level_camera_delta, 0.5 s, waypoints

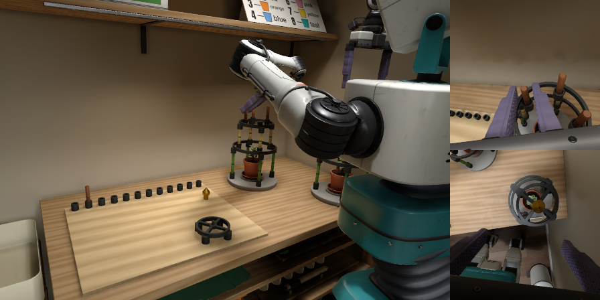R 465 52 1023, 0 100 0, 96 0 28, 128. L 94 172 1179, -55 64 53, 70 1 71, 26. Base. Camera 483, 1 28 96, 100 -5 0

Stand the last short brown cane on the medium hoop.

R500500500 L514447433499493498504
